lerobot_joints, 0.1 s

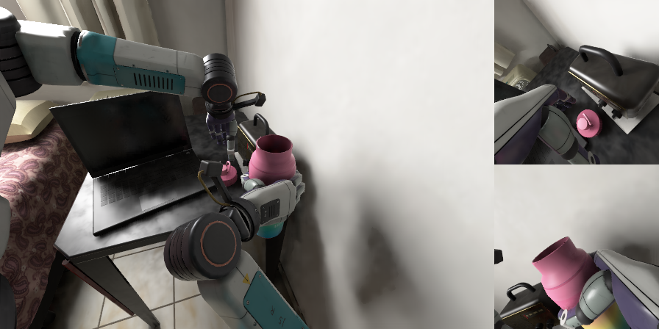R joints 30 -11 -69 117 -57 -104 125, 451 144 883, 80 46 -38, 50 -87 0, 81, tips 14 4 123, 21 103 117, 4 97 123, -13 99 119, -28 102 98. L joints 126 60 -123 110 73 -74 89, 548 307 839, -16 -13 -98, -78 -59 21, 93, tips 15 10 122, 21 -104 119, 4 -105 123, -13 -106 120, -29 -101 99. Torso joints 256. Camera 161 41 1170, 67 36 -64, 47 -88 0
{"right_j1.pos": 30.4, "right_j2.pos": -10.9, "right_j3.pos": -68.5, "right_j4.pos": 117.5, "right_j5.pos": -57.3, "right_j6.pos": -103.7, "right_j7.pos": 124.7, "right_grip.pos": 87, "right_thumb_x.pos": 14.4, "right_thumb_y.pos": 4.4, "right_thumb_z.pos": 122.8, "right_index_x.pos": 20.8, "right_index_y.pos": 102.7, "right_index_z.pos": 117.3, "right_middle_x.pos": 3.6, "right_middle_y.pos": 97.2, "right_middle_z.pos": 122.7, "right_ring_x.pos": -12.9, "right_ring_y.pos": 99.2, "right_ring_z.pos": 119.2, "right_little_x.pos": -28.0, "right_little_y.pos": 102.3, "right_little_z.pos": 97.7, "left_j1.pos": 125.5, "left_j2.pos": 60.0, "left_j3.pos": -123.3, "left_j4.pos": 110.3, "left_j5.pos": 72.9, "left_j6.pos": -74.1, "left_j7.pos": 89.4, "left_grip.pos": 100, "left_thumb_x.pos": 14.9, "left_thumb_y.pos": 10.1, "left_thumb_z.pos": 121.9, "left_index_x.pos": 21.3, "left_index_y.pos": -103.5, "left_index_z.pos": 119.0, "left_middle_x.pos": 4.3, "left_middle_y.pos": -104.7, "left_middle_z.pos": 123.1, "left_ring_x.pos": -12.6, "left_ring_y.pos": -105.8, "left_ring_z.pos": 119.5, "left_little_x.pos": -28.7, "left_little_y.pos": -101.1, "left_little_z.pos": 98.7, "t1.pos": 255.6}

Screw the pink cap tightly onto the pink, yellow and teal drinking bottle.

{"right_j1.pos": 30.6, "right_j2.pos": -11.1, "right_j3.pos": -68.5, "right_j4.pos": 117.6, "right_j5.pos": -57.4, "right_j6.pos": -103.9, "right_j7.pos": 124.3, "right_grip.pos": 70, "right_thumb_x.pos": 16.3, "right_thumb_y.pos": 44.3, "right_thumb_z.pos": 114.8, "right_index_x.pos": 21.8, "right_index_y.pos": 95.0, "right_index_z.pos": 119.3, "right_middle_x.pos": 4.1, "right_middle_y.pos": 79.2, "right_middle_z.pos": 122.4, "right_ring_x.pos": -12.6, "right_ring_y.pos": 94.1, "right_ring_z.pos": 120.2, "right_little_x.pos": -27.9, "right_little_y.pos": 102.3, "right_little_z.pos": 97.8, "left_j1.pos": 119.9, "left_j2.pos": 64.5, "left_j3.pos": -124.2, "left_j4.pos": 114.1, "left_j5.pos": 56.3, "left_j6.pos": -67.2, "left_j7.pos": 89.1, "left_grip.pos": 100, "left_thumb_x.pos": 15.0, "left_thumb_y.pos": 9.7, "left_thumb_z.pos": 121.9, "left_index_x.pos": 21.1, "left_index_y.pos": -103.3, "left_index_z.pos": 119.2, "left_middle_x.pos": 4.4, "left_middle_y.pos": -104.9, "left_middle_z.pos": 123.1, "left_ring_x.pos": -12.5, "left_ring_y.pos": -105.5, "left_ring_z.pos": 119.6, "left_little_x.pos": -28.1, "left_little_y.pos": -100.7, "left_little_z.pos": 98.9, "t1.pos": 253.9}
